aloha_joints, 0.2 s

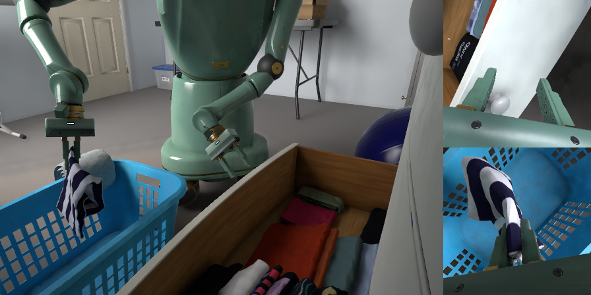R joints 25 78 -46 106 41 -42 51, 460 -467 398, 34 -8 -94, 21 -96 16, 11. L joints 36 -9 -83 54 -8 -107 90, 416 0 307, 68 39 -62, -30 -62 -72, 55. Torso joints 17. Camera 1236 -246 741, -90 21 -39, 23 97 -1
[0.625, -0.163, -1.446, 0.946, -0.137, -1.875, 1.565, 0.50, 0.435, 1.360, -0.809, 1.848, 0.715, -0.729, 0.884, 0.10, 0.017]

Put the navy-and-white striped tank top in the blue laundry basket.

[0.626, -0.160, -1.445, 0.953, -0.134, -1.875, 1.561, 0.50, 0.455, 1.165, -0.816, 1.654, 0.644, -0.744, 0.875, 0.05, 0.017]
